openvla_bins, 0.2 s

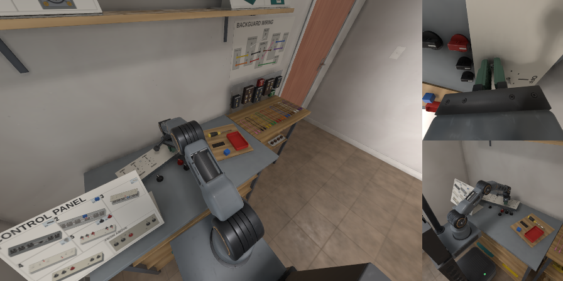R -246 54 905, -1 71 71, -91 -31 29, 9. Base. Camera 750, 0 -71 -71

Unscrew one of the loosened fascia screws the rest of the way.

128 128 128 130 64 64 0 128 128 128
